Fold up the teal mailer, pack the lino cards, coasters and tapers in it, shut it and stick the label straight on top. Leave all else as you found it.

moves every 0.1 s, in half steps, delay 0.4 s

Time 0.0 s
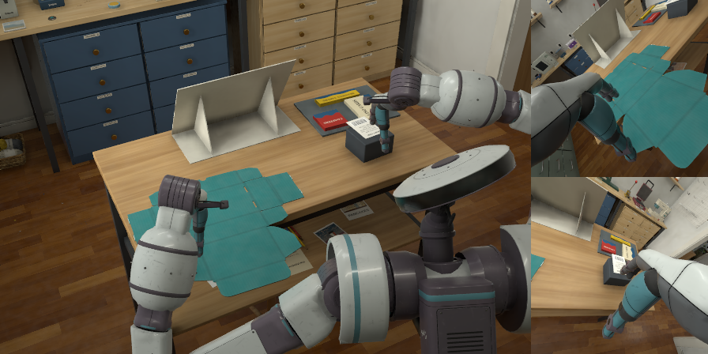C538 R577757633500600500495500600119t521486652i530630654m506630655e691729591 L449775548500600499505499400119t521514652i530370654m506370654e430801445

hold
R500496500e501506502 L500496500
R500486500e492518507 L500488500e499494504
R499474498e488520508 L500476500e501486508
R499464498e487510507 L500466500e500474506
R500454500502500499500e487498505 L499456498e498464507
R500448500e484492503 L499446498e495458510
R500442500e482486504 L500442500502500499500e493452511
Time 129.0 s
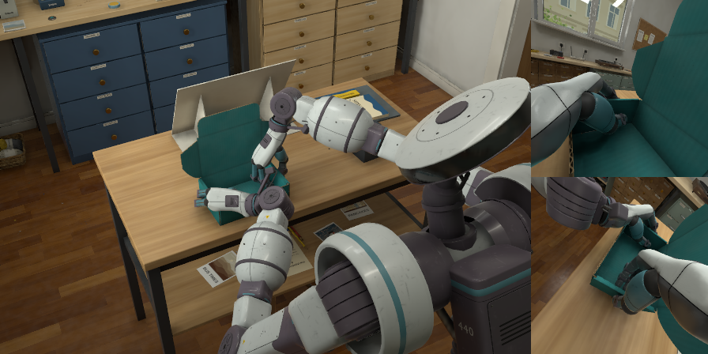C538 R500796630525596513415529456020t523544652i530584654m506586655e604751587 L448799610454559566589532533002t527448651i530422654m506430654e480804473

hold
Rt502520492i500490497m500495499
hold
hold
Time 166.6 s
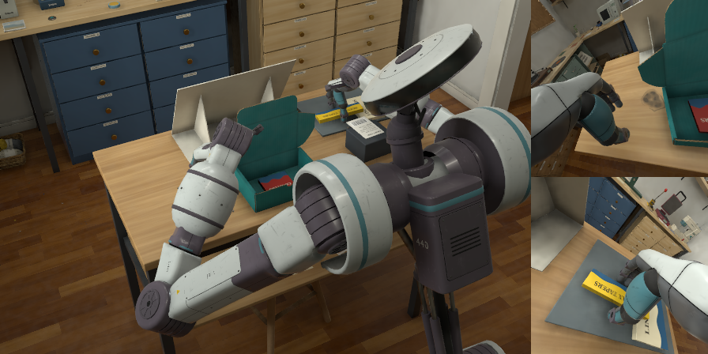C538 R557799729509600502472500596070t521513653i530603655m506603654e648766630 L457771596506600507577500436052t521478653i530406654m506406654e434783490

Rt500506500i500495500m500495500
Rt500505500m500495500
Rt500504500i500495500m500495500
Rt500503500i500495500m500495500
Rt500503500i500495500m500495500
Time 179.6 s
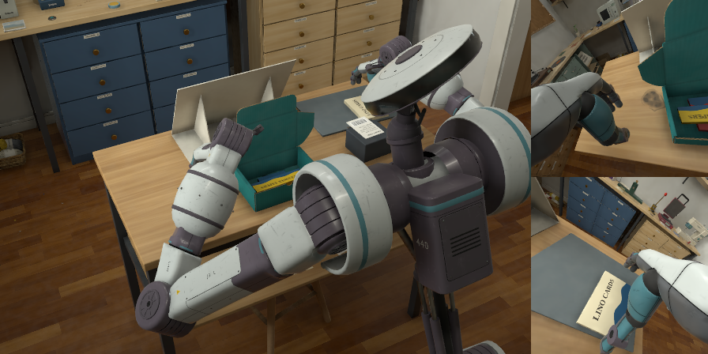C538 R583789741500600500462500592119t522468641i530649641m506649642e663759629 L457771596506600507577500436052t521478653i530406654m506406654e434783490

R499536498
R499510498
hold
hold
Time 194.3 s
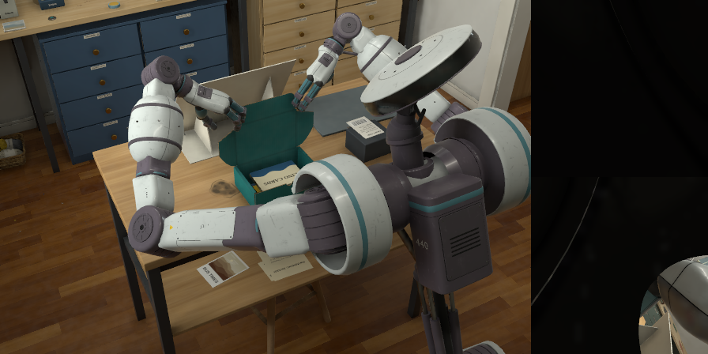C538 R523748664458591503457483411053t521521654i530594655m506595654e634757638 L462748632523591535403517520052t521478653i530406654m506406654e427757529

R479568488500506500500 L522568507502494499500
R481558490501508502500 L520556508502490499500e506528475
R489538487501520504500 L515536499504480499500
R499514485504530505500 L509514490506470500500
R505498483506536506500 L510500486506464500500
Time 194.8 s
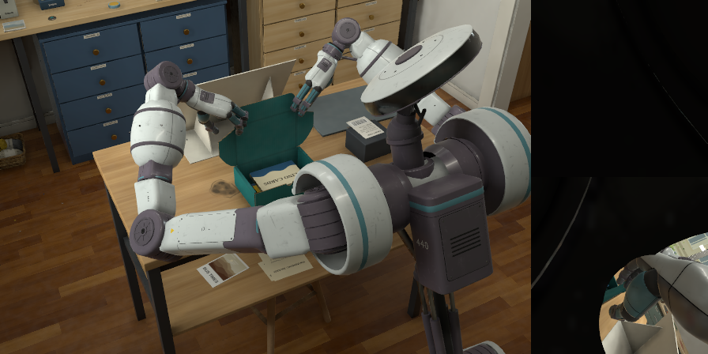C538 R521755663458591504455483412053t521521654i530594655m506595654e635762635 L465755633522591536403517517052t521478653i530406654m506406654e429762526

R505498483504538505500 L512498487506462500500
R503500484504538505500 L511500490506462500500
R499500485503538503500t501501499m499498500 L512500492506464500500
R497500484501538504500t502501499 L514500491504464501500t501500501
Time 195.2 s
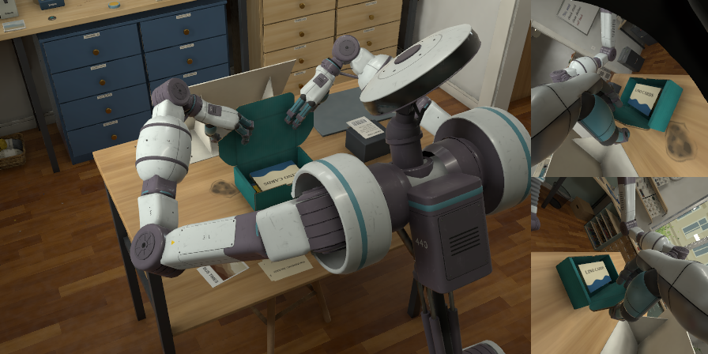C538 R519762661458590512442484420053t521521654i530594655m506595654e642768631 L467762633515590541401516501052t521478653i530406654m506406654e428767516

R493500481501538502500 L518500491502462499500
R490500478501538502500t503501500 L523500494502462499500
R486500473501536502500 L530500496502464499500t502499500
R474500462501526502500 L546500499500474500500t503499500
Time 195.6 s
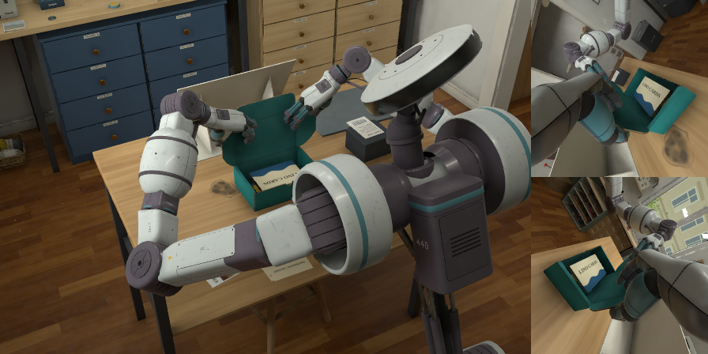C538 R520762658462589526422484439053t520521653i530594655m506595655e650771627 L470762631503588547405516475052t520478653i530406654m506406654e427770506

R463500456500514500500 L556500502500486500500m500498501
R472500469500506500500t502504500m500502500 L541500502502494499500t502496500
Rt502505500
R499500496 Lt501494500
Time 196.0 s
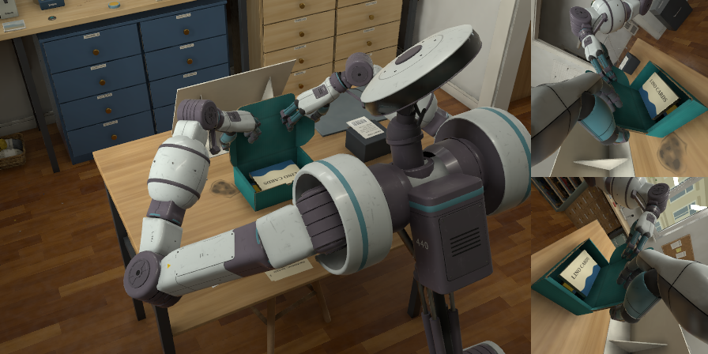C538 R518762653469588535409484461053t520520653i530594655m506592654e651773625 L474762630490588546415516450053t520480654i530406654m506407654e427772503

Rt501506500
Lt500494499
Rt500506500 Lm500500499
Lt500495499
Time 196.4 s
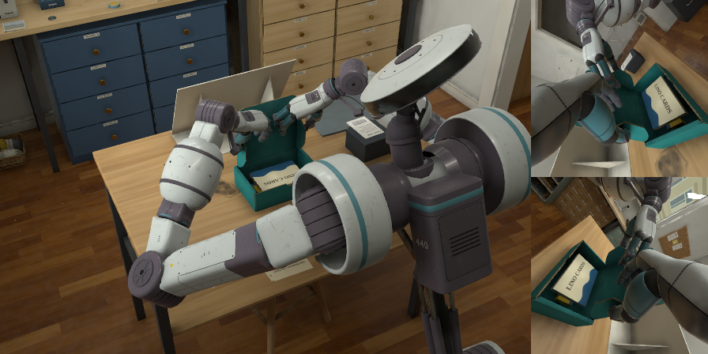C538 R514762648471588537408484466055t523519653i530594655m505594654e648774625 L481762631488588546417517447055t522481654i530406654m506405655e429773505

Rt499505500
R510498511500496500500 L485496499500504500500
R533494535500490500500 L453492498500508500500
R546470539500488500500 L441468489500512500500
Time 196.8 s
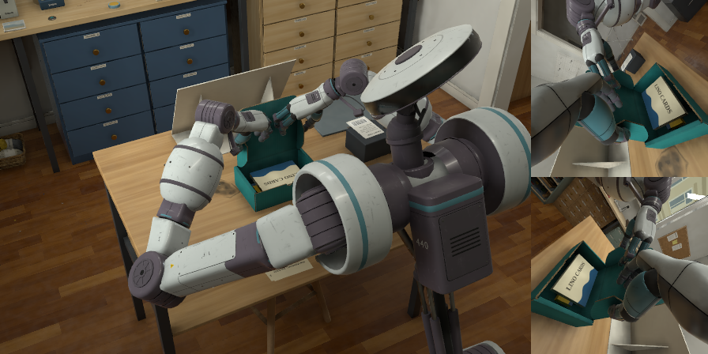C538 R514762648470588537408483466053t523522653i530594655m505595654e648774625 L481762630488588546417517447053t522479653i530406654m506405654e429773504

R545434520500490500500t499501499 L458434477500512500500t499498499
R538424506494496500500t499498500 L471426472496504495500t499500500
R534444511483504500500t499496500 L469446479489496487500t499503500
R529474524474510499500 L463472492483488481500
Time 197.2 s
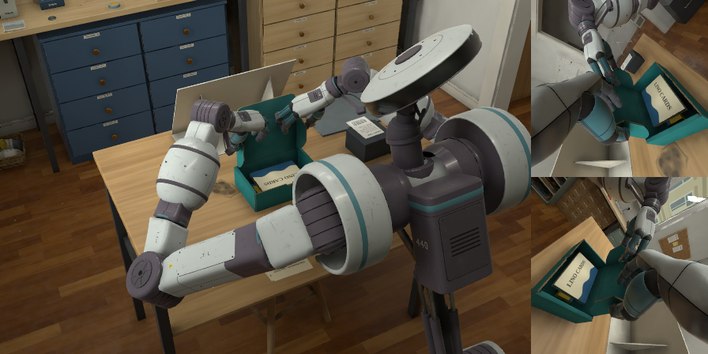C538 R518761653469588536409483462049t522525654i530594655m505595654e653771625 L475761630490588547415517450050t522476653i530406654m506405654e426770502

R527488535470516500500t500498500 L458486500481484477500
R527494535468518501500 L456494501479484476500
R526492533468518499500 L455492499481482475500
R528492532468516499500 L456490496481482475500
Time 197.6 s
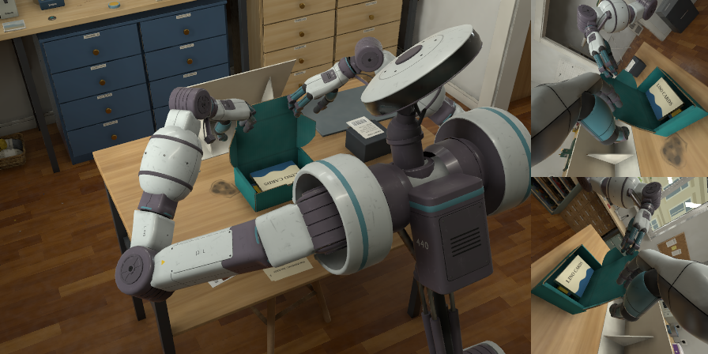C538 R526748655468590529410480462051t521523653i530594655m506595654e655765628 L468748625496590543415520451050t521476653i530406654m506405654e422764502

R528492532468516501500 L456494496481482475500
R529494534468518501500 L457494498481482475500
R529494534468518499500 L458494500481484475500
R529494534468518499500 L457494498481484475500
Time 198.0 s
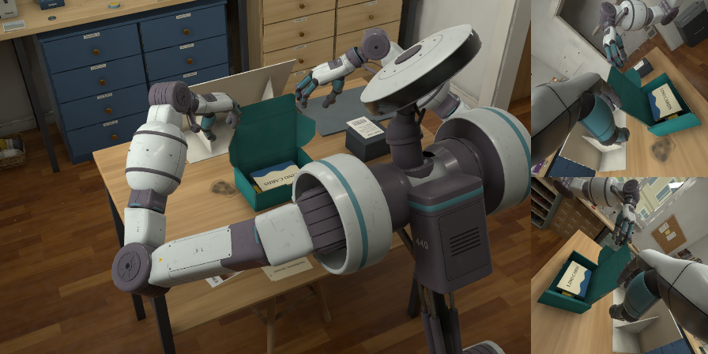C538 R532746662471595510406474479052t521522653i530594655m506595654e657764629 L459746624509595530427526437052t521478653i530406654m506405654e421762502

R529494534468518501500 L457496498481482475500
R516504539474514499500 L459504510482484479500
R495520546481510500500 L464520532486490486500
R469536545489506500500 L482536551493494492500
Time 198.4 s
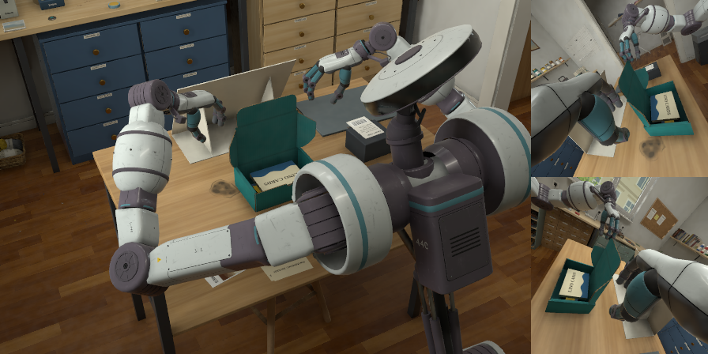C538 R538745668471595491404471498052t521522653i530594655m506595654e659763629 L451744623524595518441529425052t521478653i530406654m506405654e420760501

R449546535 L505546562
R432542505 L539544556
R423538468 L572538541
R438524456 L572524523
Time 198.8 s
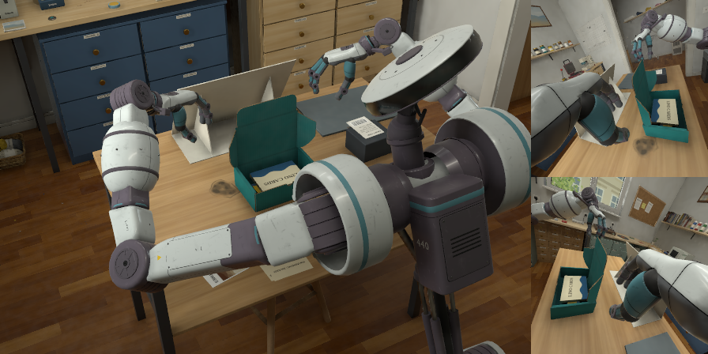C538 R540747676470592477405472512052t521522653i530594655m506595654e655763630 L443747626536593510453528416052t521478653i530406654m506405654e421760506

R469510473 L541510507
hold
L500500500
hold
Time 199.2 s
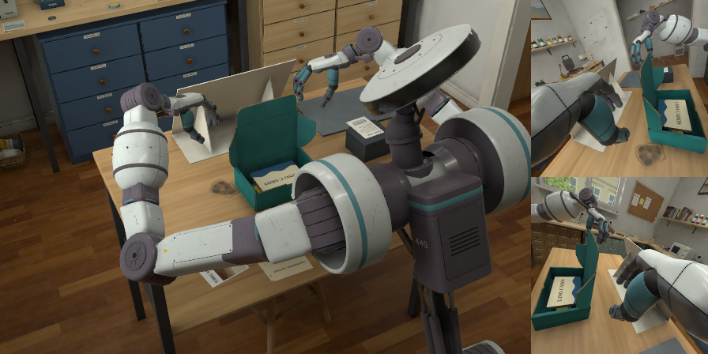C538 R525756675470592476405473513052t521522653i530594655m506595654e646767630 L453755637537592509453527416052t521478653i530406654m506405654e426765513

hold
R486500479501500502500 L523498498502502499500
R475500458501500504500 L547498496504502499500
R471500449499502503500 L559500494501498497500
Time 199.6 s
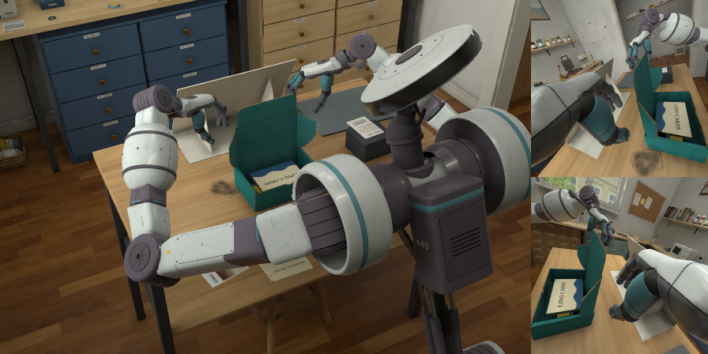C538 R523756673470593477405473513052t521522653i530594655m506595654e646768630 L456756638537593510453527416052t521478653i530406654m506405654e426766513

R476500451495508504500 L554500490498492494500
R487502464489516506500e519516483 L537502489499482490500
R498502477486524507500e529518479 L519504487497476484500
R505500483484528508500 L510502486498474482500
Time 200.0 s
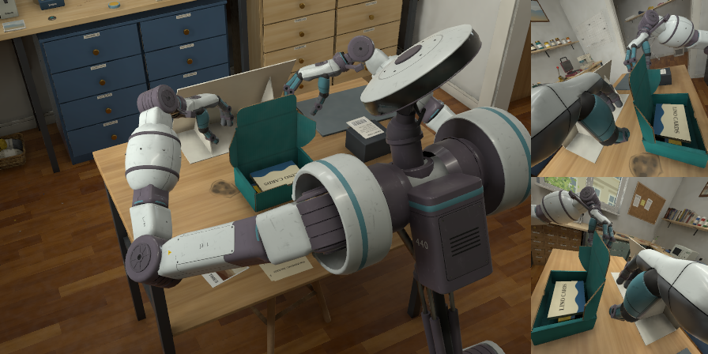C538 R520756667469592477405471513052t521522653i530594655m506595654e645770628 L462756637537592511453529417052t521478653i530406654m506405654e427768513

R503504484483526506500 L512502487496474482500
R491506482484520497500 L521504495488478489500t501500501
R481510477485512488500 L528510501481486494500
R489522470496500495500t502501500 L529522492494500500500t502499501
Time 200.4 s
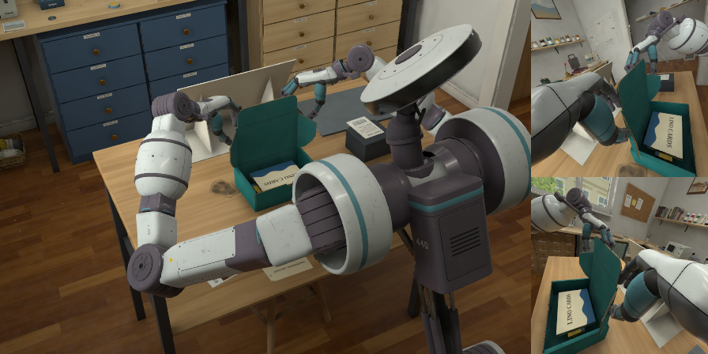C538 R517756661462589475409469528053t521521653i530594655m506595654e650774624 L469756635543589515468530410052t521478653i530406654m506405654e428772506

R504534463510490505500t503502500 L527536474510512505500t503498500
R516538461519488517500 L523540462525514504500t503497500
R518534462519488525500 L520534461532512501500t503497500
R518538466520488527500t503502500 L516536467534512499500t503497500
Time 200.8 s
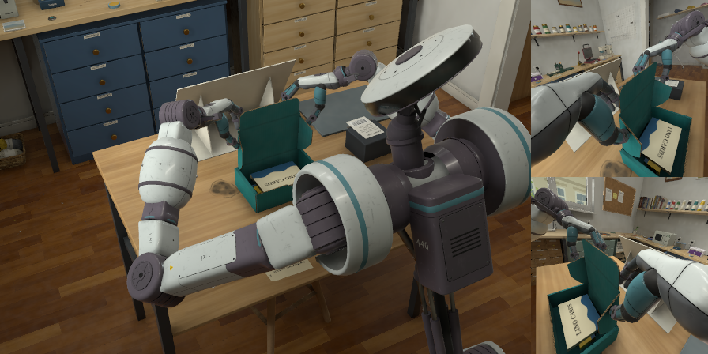C538 R516758656461587470413476542054t520520653i530594655m506595654e651775623 L474757634547587513482524405055t520480654i530406654m506405654e428773504

R515536471520486527500 L513536470534512499500
R515534471518484526500t502502500 L513536472532514499500
R515532471517484524500 L513532472530518500500
R513524470519480517500i501499500 L515524471525522504500
